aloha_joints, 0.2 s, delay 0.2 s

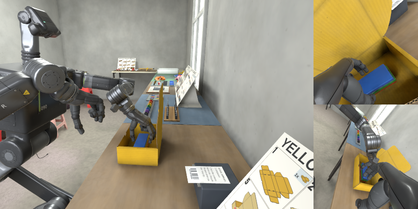R joints 67 71 -35 128 110 -70 -16, 374 -193 193, 6 16 -99, 34 92 17, 60, tips 15 9 125, 24 85 125, 6 84 125, -10 40 66, -22 39 60. L joints 88 19 -85 106 43 -91 85, 509 -3 47, 0 0 -100, -100 0 0, 58, tips 15 -10 124, 24 -83 126, 6 -83 125, -10 -40 65, -22 -40 58. Torso joints 190. Base. Camera 644 -730 421, -9 96 -28, 100 10 0
[1.530, 0.338, -1.481, 1.858, 0.756, -1.593, 1.475, 0.61, 0.015, -0.010, 0.124, 0.024, -0.083, 0.126, 0.006, -0.083, 0.125, -0.010, -0.040, 0.065, -0.022, -0.040, 0.058, 1.163, 1.247, -0.602, 2.226, 1.928, -1.228, -0.282, 0.63, 0.015, 0.009, 0.125, 0.024, 0.085, 0.125, 0.006, 0.084, 0.125, -0.010, 0.040, 0.066, -0.022, 0.039, 0.060, 0.190, 0.000, 0.000, 0.000]

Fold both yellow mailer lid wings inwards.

[1.596, 0.356, -1.394, 1.887, 0.847, -1.658, 1.447, 0.38, 0.015, -0.022, 0.124, 0.024, -0.071, 0.126, 0.006, -0.070, 0.125, -0.010, -0.040, 0.066, -0.021, -0.039, 0.059, 1.177, 1.234, -0.608, 2.227, 1.908, -1.230, -0.249, 0.40, 0.015, 0.021, 0.125, 0.024, 0.072, 0.125, 0.006, 0.072, 0.125, -0.010, 0.040, 0.066, -0.021, 0.040, 0.060, 0.191, 0.000, 0.000, 0.000]
